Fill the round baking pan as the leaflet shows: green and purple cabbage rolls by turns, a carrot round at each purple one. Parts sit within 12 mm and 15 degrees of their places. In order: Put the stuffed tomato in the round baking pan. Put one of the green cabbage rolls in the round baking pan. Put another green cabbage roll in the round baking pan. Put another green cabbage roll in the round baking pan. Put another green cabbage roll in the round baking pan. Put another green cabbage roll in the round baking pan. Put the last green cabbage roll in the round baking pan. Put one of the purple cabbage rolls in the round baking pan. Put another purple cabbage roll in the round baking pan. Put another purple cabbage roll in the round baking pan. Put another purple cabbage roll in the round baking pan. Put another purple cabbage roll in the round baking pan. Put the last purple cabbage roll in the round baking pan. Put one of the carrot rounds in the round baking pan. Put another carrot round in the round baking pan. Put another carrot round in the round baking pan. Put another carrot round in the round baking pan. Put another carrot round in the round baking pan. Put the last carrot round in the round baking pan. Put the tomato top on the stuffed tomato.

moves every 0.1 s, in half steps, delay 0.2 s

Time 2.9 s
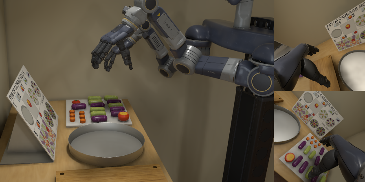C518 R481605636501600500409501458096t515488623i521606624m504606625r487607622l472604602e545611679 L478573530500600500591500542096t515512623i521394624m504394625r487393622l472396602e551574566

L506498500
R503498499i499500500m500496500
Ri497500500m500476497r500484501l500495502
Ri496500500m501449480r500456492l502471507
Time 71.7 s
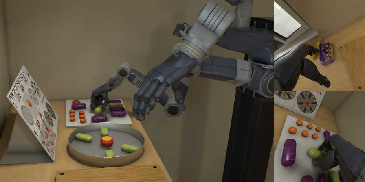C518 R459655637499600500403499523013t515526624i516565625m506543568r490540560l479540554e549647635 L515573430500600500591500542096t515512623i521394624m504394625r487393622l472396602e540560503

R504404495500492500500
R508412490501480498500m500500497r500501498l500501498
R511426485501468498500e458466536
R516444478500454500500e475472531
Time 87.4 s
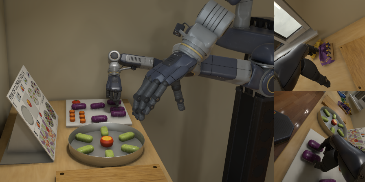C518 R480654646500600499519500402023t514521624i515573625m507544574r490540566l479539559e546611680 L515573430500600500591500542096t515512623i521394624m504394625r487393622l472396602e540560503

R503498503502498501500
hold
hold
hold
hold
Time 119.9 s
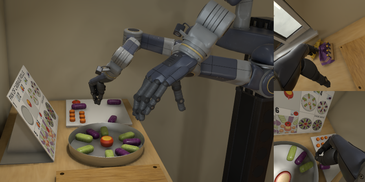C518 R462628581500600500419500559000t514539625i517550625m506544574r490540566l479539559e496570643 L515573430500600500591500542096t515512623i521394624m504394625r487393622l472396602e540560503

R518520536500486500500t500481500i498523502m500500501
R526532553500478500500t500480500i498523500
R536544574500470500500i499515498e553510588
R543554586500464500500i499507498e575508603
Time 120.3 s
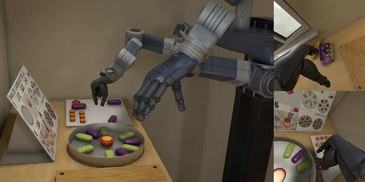C518 R465632589500600500413500549018t514523625i516569628m506544574r490540566l479539559e501572653 L515573430500600500591500542096t515512623i521394624m504394625r487393622l472396602e540560503

R543556584500464500500t501499500e587510604
R540552575500468500500e587508585
R531546557500476500500
R522540541500484500500
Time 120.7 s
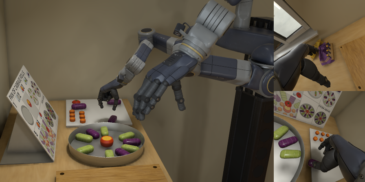C518 R474645607500600500403500525027t515518625i515576626m506544574r490540566l479539559e519574675 L516572430500600500591500542096t515512623i521394624m504394625r487393622l472396602e540559503

R513532523500490500500
R508524509
R503514503
R502508501500500500500
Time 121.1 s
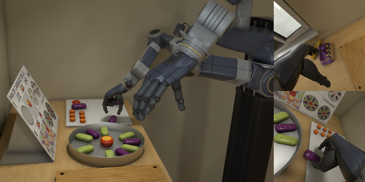C518 R477653613500600500401500516027t515518625i515576626m506544574r490540566l479539559e527577680 L515573430500600500591500542096t515512623i521394624m504394625r487393622l472396602e540559503

R502504501
R502500501
hold
hold
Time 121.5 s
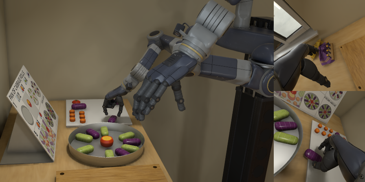C518 R477654613500600500401500516027t515518625i515576626m506544574r490540566l479539559e528578680 L515573430500600500591500542096t515512623i521394624m504394625r487393622l472396602e540560503

R503506499500504500500
R503516499500508500500t500501500
R503528499e487522489
R503532499500502500500e490520492
R502524501e492516491
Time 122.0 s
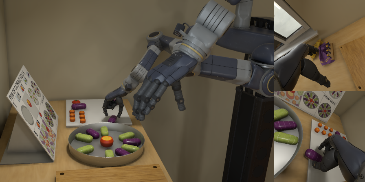C518 R477656613500600500402500519026t515519625i515576626m506544574r490540566l479539559e526581679 L515573430500600500591500542096t515512623i521394624m504394625r487393622l472396602e540560503

R502514501
R502506501
hold
hold
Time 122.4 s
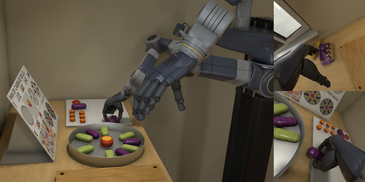C518 R477661613500600500402500520026t515519625i515576626m506544574r490540566l479539559e526583679 L515573430500600500591500542096t515512623i521394624m504394625r487393622l472396602e540560503

Rt500504500i500496500
Rt500505500
Rt500505500i500496500
Rt500505500i500495500
Rt500504500i500495500
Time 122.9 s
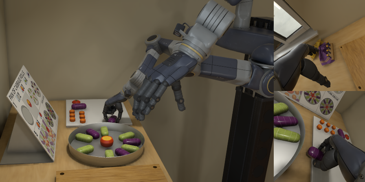C518 R477662613500600500402500520020t515523625i515573626m506544574r490540566l479539559e526583679 L515573430500600500591500542096t515512623i521394624m504394625r487393622l472396602e540560503

Rt500505500i500495500
Rt500502499i500497499
Rt500506498i501493498m500500498r500500499l500500499
Rt500510497i501489497m500500497r500500497l500500497
Rt500511497i501489497m500500497l501500497
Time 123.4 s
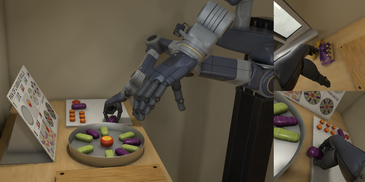C518 R477662613500600500402500520016t515526624i515570625m506544574r490540566l479539559e526583679 L515573430500600500591500542096t515512623i521394624m504394625r487393622l472396602e540560503

Ri501489498m500500497r500500497
R503490499t501510498m500500497r500500497l501501498
R503476499m500500497l500500498
R503456497m500500497r500500497l500500498
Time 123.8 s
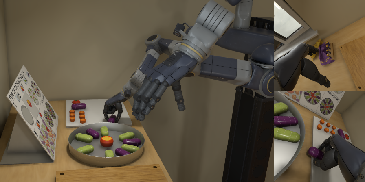C518 R477661613500600500402500520013t515528624i515568625m506544570r491540562l479539556e526583679 L515573430500600500591500542096t515512623i521394624m504394625r487393622l472396602e540560503

R503440492500502500500m500500497r500500497l500500498
R505438479500504500500t501511498i501490498m500500497l500501498e479468489
R512448460500504500500e460476474 Le500502500
R516466440500506500500m500500497r499501498l500501498e441498455
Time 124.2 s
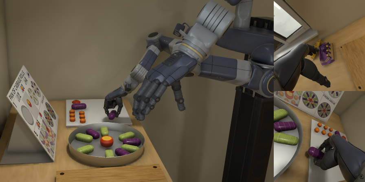C518 R477651612500600500402500521012t515528624i515567625m506544567r491540559l479540554e525577678 L515573430500600500591500542096t515512623i521394624m504394625r487393622l472396602e540559503

R519482426500510500500e424514436
R521496419500512500500
R521506419502510501500i502489497m500501499r500502499l500501499
R519520432500508500500
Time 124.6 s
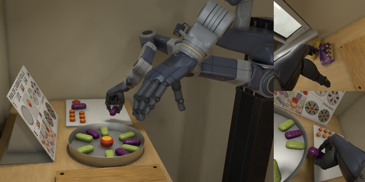C518 R481645598500600500404500527011t515529624i515567625m506544563r490541557l479541552e510579665 L515573430500600500591500542096t515512623i521394624m504394625r487393622l472396602e540560503

R514534452500506500500e464532439
R510550472500504500500e479530457
R504558487e492534474
R503554497e498526487
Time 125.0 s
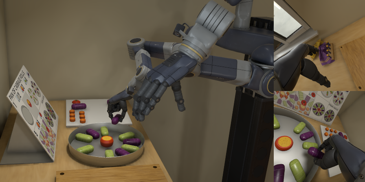C518 R484653584500600500406500533011t515529624i515566625m506545563r490542556l478542551e501586651 L515573430500600500591500542096t515512623i521394624m504394625r487393622l472396602e540560503

R503544499
R502528501
R502516501
R502506501
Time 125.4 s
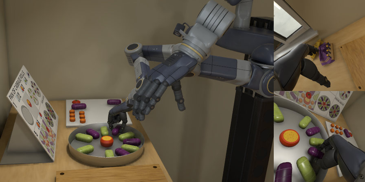C518 R484662583500600500406500533011t515529624i515566625m506545563r490543556l478542551e501591649 L515573430500600500591500542096t515512623i521394624m504394625r487393622l472396602e540560503

hold
hold
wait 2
R502500501
R501500503
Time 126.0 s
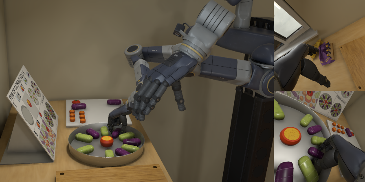C518 R484664583500600500406500533011t515529624i515566625m506545563r490543556l478542551e501592649 L515573430500600500591500542096t515512623i521394624m504394625r487393622l472396602e540560503

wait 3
Rt501505499i501495499
R502498501t500501500i500500501
Rt500498500i500502500
R502496501t500497500i500502500
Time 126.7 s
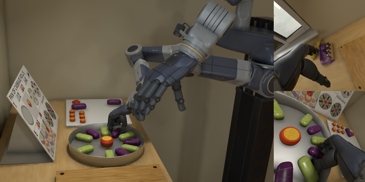C518 R484664583500600500406500533013t516528625i516568626m506545563r490543556l478542551e501592650 L515573430500600500591500542096t515512623i521394624m504394625r487393622l472396602e540560503

R502488501t500496500i500503499
R502476501t500492500i500507500m500499503r500499502l500499501
R499458502500502500500m500499507r500497503l501497503
R496442507i500503500m500498507r500498506l501498505e499466510
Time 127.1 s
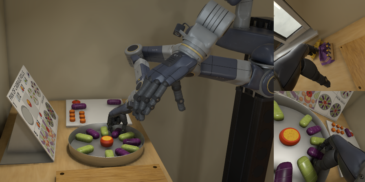C518 R484661584500600500406500533019t516524625i516571625m506545563r490542556l478542551e501591650 L515573430500600500591500542096t515512623i521394624m504394625r487393622l472396602e540560503

R483442524500506500500m500500506r500499504
R471452541500512500500m500500505r500500503l500500502
R454470560500520500500r500500502l500500503
R442486577500526500500r500500502e531482546
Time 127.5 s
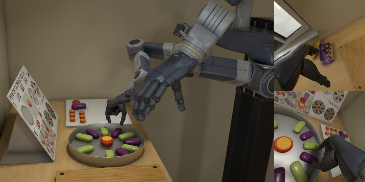C518 R480649588500600500407500538025t515519625i516574625m506543572r490540562l479539556e503584656 L516573430500600500591500542096t515512623i521394624m504394625r487393622l472396602e540560503

R432498589500530500500m500500501r500500502l500500503e532488543
R427504596500536500500r500500502e528494535
R426508600500544500500r500500502e520504522
R424510599501548503500e509508510
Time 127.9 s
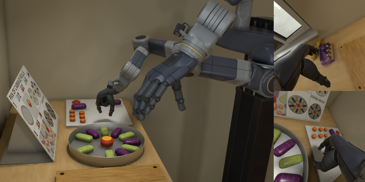C518 R465648608501600500419501559025t515519625i516574625m506543574r490540564l478539559e510581665 L515573430500600500591500542096t515512623i521394624m504394625r487393622l472396602e540560503

R424512599501546503500e502510501
R427514598502544501500e496512494
R429512596502538501500e489508488
R431510591499532502500e488512485
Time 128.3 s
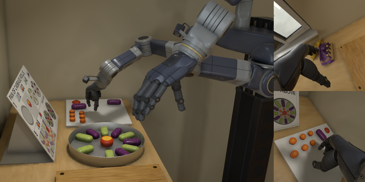C518 R448651630501600500445500583025t516519625i516574625m506543574r490540566l478539559e511583667 L515573430500600500591500542096t515512623i521394624m504394625r487393622l472396602e540560503

R440506577499526502500e485506482
R454504560501520503500
R469502542501512503500
R482500521502506501500
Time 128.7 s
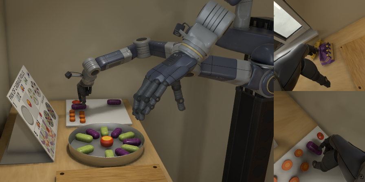C518 R434654647500600500463501593025t516519625i516574625m506543574r490540566l478539559e509585664 L515573430500600500591500542096t515512623i521394624m504394625r487393622l472396602e540560503

R495498509502504501500
hold
R503498499
hold
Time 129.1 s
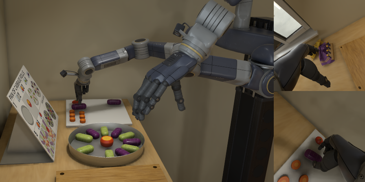C518 R431654651500600500467500594025t516519625i516574625m506543574r490540566l478539559e508585663 L515573430500600500591500542096t515512623i521394624m504394625r487393622l472396602e540560503

hold
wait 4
R503506497500502500500
R503516497500504500500
R503526497
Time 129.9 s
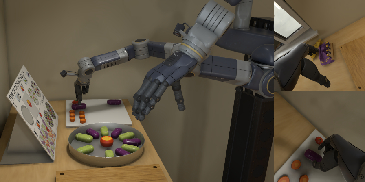C518 R431655650500600500467500594025t516519625i516574625m506543574r490540566l478539559e508586662 L515573430500600500591500542096t515512623i521394624m504394625r487393622l472396602e540560503

R503530499
R503524499
R503514499
hold
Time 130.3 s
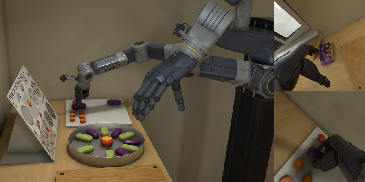C518 R431661650500600500468500595025t516519625i516574625m506543574r490540566l478539559e507590661 L515573430500600500591500542096t515512623i521394624m504394625r487393622l472396602e540560503

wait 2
Rt499506500i499496500
hold
Ri500496500
Rt500505500i500499500
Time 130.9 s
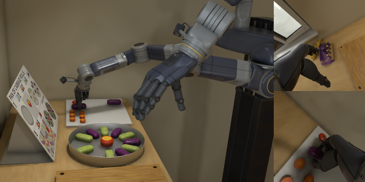C518 R431661650500600500468500595020t515523625i515572625m506543574r490540566l478539559e507590661 L515573430500600500591500542096t515512623i521394624m504394625r487393622l472396602e540560503

Rt500505500i500501500
Rt500502500i500501500
Rt501503499i501495499
Rt501507498i501490498m500500498r500501498l501500498
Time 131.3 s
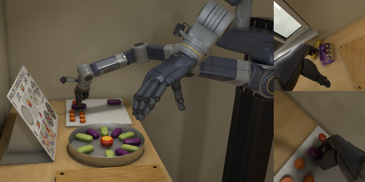C518 R431661650500600500468500595016t515527625i515573625m506543574r490540566l478539559e507590661 L515573430500600500591500542096t515512623i521394624m504394625r487393622l472396602e540560503

Rt501511497i501487498m500500497r500500497
Ri501489498m500500497l501500497
R503494499t501511497m500500497r500500497
R503484499i501490498m500500497r500500497l501500498
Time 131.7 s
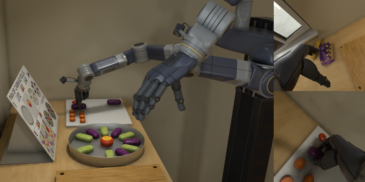C518 R431662650500600500468500595014t515528624i515569625m506543571r490540563l479539557e507590661 L515573430500600500591500542096t515512623i521394624m504394625r487393622l472396602e540560503

R503466499i501490498m500500497r500500497l500500498e497480501
R504446495m500500497r500500497l500500498e497468503
R508436482500498500500
R514440465500494500500t500510498i501490498m500500497r500501497l500501498
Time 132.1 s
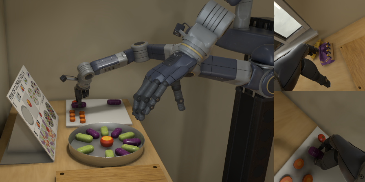C518 R431657650500600500468500595012t515529624i515568625m506543568r490540560l479539555e507586662 L515572430500600500591500542096t515512623i521394624m504394625r487393622l472396602e540560503

R520454441500490500500
R526474416500488500500e485486482
R531488396500484500500m500501498r499501499l500501499e478492471
R536496388500480500500e474500464
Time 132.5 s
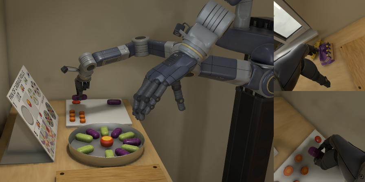C518 R435645637500600500462500592011t515530624i515567625m506543565r491541557l479540552e506581661 L515573430500600500591500542096t515512623i521394624m504394625r487393622l472396602e540560503

R538498382500476500500e474504459
R539498380500472500500m500501499r500501499l500501499e474504457
R539498380498468499500e472504451
R539500380498466499500e472506444
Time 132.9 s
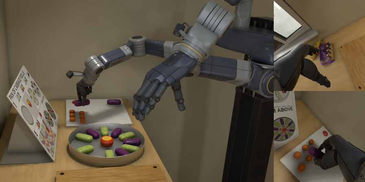C518 R442645614500600501448499585011t515530624i515567625m506544563r490542557l478541552e501581653 L515573430500600500591500542096t515512623i521394624m504394625r487393622l472396602e540560503

R537498379500464500500e472502438
R537498379500462500500e474502434
R539498380500462500500e476502428
R538498382498466499500e480502428
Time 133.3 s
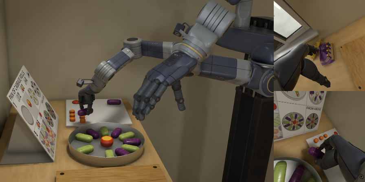C518 R450645587500600501427499568011t515530624i515567625m506545562r490542556l478542551e495582640 L515573430500600500591500542096t515512623i521394624m504394625r487393622l472396602e540560503

R536498381498470499500e483506418
R538500382500474500500e487508407
R537500386500478500500e493506409
R534500393500482500500e499504409
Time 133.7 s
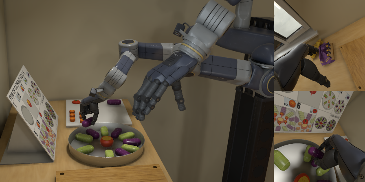C518 R459645557500600501411500546011t515530624i515567625m506545562r490542556l478542551e492582622 L515573430500600500591500542096t515512623i521394624m504394625r487393622l472396602e540560503

R529512408500486500500e505508423
R524528430497488501500e508518439
R515544455497492501500e508524456
R508556477
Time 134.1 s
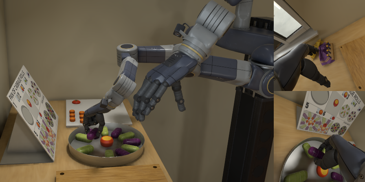C518 R465647538500600501407500536011t515530624i515567625m506545562r490542556l478542551e493584605 L516573429500600500591500542096t515512623i521394624m504394625r487393622l472396602e540560503

R505556491500498500500
R503548499
R502534501
R501522503
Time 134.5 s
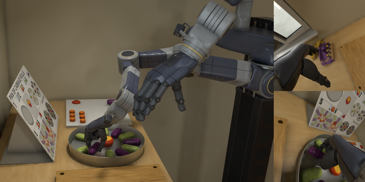C518 R467659533500600501406500533011t515530624i515567625m506545562r490542556l478542551e494591600 L515573430500600500591500542096t515512623i521394624m504394625r487393622l472396602e540560503

R501510503
hold
hold
Rt501505499i501495499
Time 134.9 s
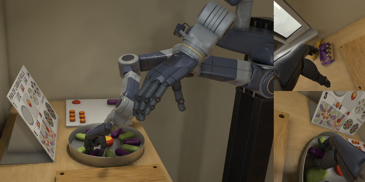C518 R467664533500600501406500533011t515530624i515567625m506545562r490542556l478542551e495593600 L516573430500600500591500542096t515512623i521394624m504394625r487393622l472396602e540560503

Rt499500500i500499500
R501496503t500498500i500502500
R502494501t500497500i500503500
R502488501t500497500i500504500
R501476503t500493500i500506500m500499503r500499502l500499501e497484503
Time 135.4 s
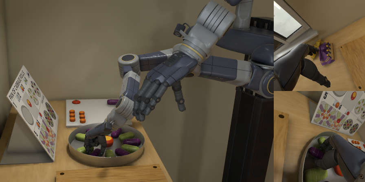C518 R467663533500600501406500533015t515527624i515570625m506545562r490542556l478542551e495593600 L516573430500600500591500542096t515512623i521394624m504394625r487393622l472396602e540560503

R503458505t500493500m500499506r500497503l501498505e494474504
R502442511i500502500r500499506l500499503e492468510
R503442528500504500500m500500506r500499504l501498504
R504452550498508499500m500500506r500500503l501498503
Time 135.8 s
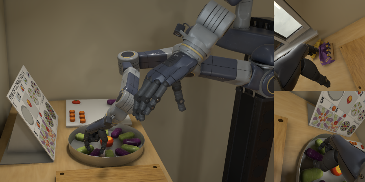C518 R467655534500600501406499533024t515520624i515575625m506544568r490540559l478540554e493587602 L516573430500600500591500542096t515512623i521394624m504394625r487393622l472396602e540560503

R506470576498512499500r500500502l501498503
R507486597500514500500m500500503r500500502l500500502e496492575
R508496613500518500500r500500502e501494589
R509500621501522498500r500500502l500500501e509500598
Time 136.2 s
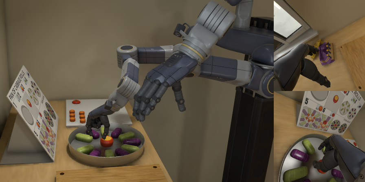C518 R468648550499600500409500541025t515520624i515575625m506544573r490540563l479538558e492584616 L516573430500600500591500542096t515512623i521394624m504394625r487393622l472396602e540560503

R510502626501526498500r500500502l500500502e517502594
R510504626502528501500e524502592
R508506625502532501500e531506591
R508506625501536498500e536502586
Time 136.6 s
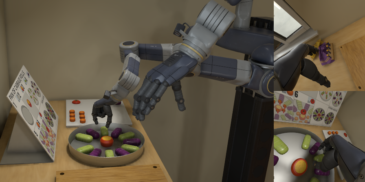C518 R470648581499600500420500560025t515520624i515575625m506544574r490540566l478539560e495584639 L515573430500600500591500542096t515512623i521394624m504394625r487393622l472396602e540560503

R511508624501540498500e541500584
R511508624500542500500e548504577
R509508623502542501500e553506575
R511508624503540499500e555500567
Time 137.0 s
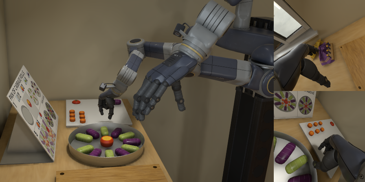C518 R471650605500600499439500579025t515520624i515575625m506544574r490540566l478539560e505585659 L515573430500600500591500542096t515512623i521394624m504394625r487393622l472396602e540560503

R511508624501538498500e560494565
R508506625500534500500e566494560
R508504625502528501500e571492558
R509504623502526501500e570492549
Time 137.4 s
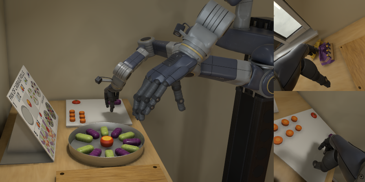C518 R472652633500600500465501594025t515520624i515575625m506544574r490540566l478539560e520584674 L515573430500600500591500542096t515512623i521394624m504394625r487393622l472396602e540560503

R510502620502522501500e568488542
R510502613500518500500e562484534
R509502598500516500500
R508500577502512501500
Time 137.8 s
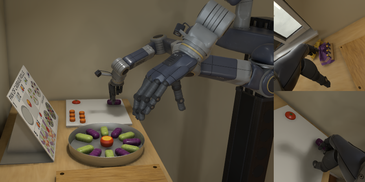C518 R474653663500600499483501598025t515520624i515575625m506544574r490540566l478539560e535581684 L515573430500600500591500542096t515512623i521394624m504394625r487393622l472396602e540560503

R504498550502508501500
R503498528
R504498514
hold
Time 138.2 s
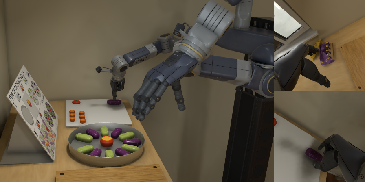C518 R474654673500600500488500599025t515520624i515575625m506544574r490540566l478539560e542581687 L515573430500600500591500542096t515512623i521394624m504394625r487393622l472396602e540560503

hold
hold
R501508496500504500500
R502518494
R502528494499502502500e487514494
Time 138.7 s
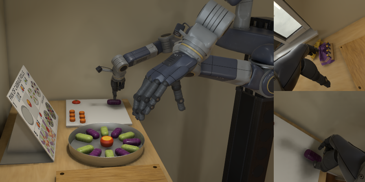C518 R475654674500600500488500599025t515520624i515575625m506544574r490540566l478539560e542582687 L515573430500600500591500542096t515512623i521394624m504394625r487393622l472396602e540560503

R501532496
R503526499
R502514501
R502506501
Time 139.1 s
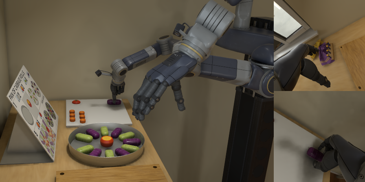C518 R474660673500600500490500599025t515520624i515575625m506544574r490540566l478539560e540585686 L515573430500600500591500542096t515512623i521394624m504394625r487393622l472396602e540560503

hold
hold
hold
Rt501505500i500495500
